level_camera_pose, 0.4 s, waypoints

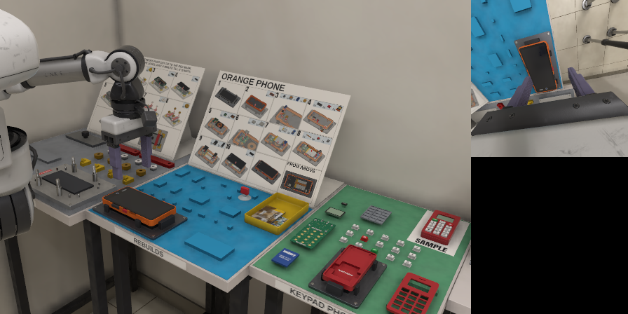R -210 404 885, 1 100 0, -59 0 -80, 71. Base. Camera 550, 1 39 92, 100 -3 0
R448601471501600500441500420071 B500500500

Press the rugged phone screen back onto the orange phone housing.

R445595463500600499441499420090
